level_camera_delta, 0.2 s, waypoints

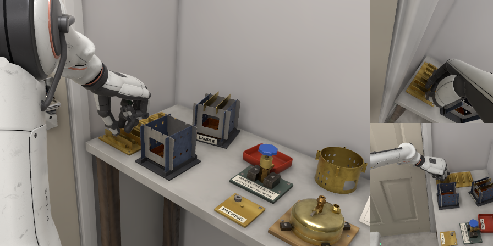R -142 469 907, 0 99 16, 65 -12 75, 7, tips 21 52 177, 34 80 178, 9 80 178, -14 57 94, -30 56 84. Base. Camera 523, 2 45 90, 100 -5 0

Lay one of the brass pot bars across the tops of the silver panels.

R500507499500500500501t500500500i500500500m500500500r500500500l500500500 B500500500
